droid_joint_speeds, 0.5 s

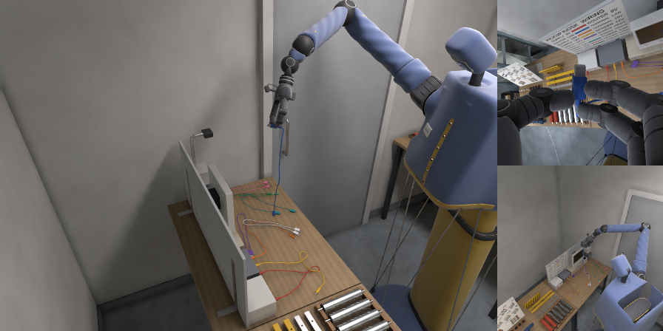R joints 136 45 -125 113 -36 23 -100, 783 -105 688, 28 56 -78, 8 -82 -56, 6, tips 0 -18 161, 15 14 160, -15 7 162. Torso joints 928. Base. Camera 974 1208 1389, -4 -83 -56, -100 7 -3

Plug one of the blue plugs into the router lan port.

[-0.08, 0.04, 0.02, 0.03, 0.00, -0.06, -0.08, 1.00, 0.000, 0.000, 0.000, 0.000, 0.000, 0.000, 0.000, 0.000, 0.000, 0.000, 0.000, 0.000, 0.000]
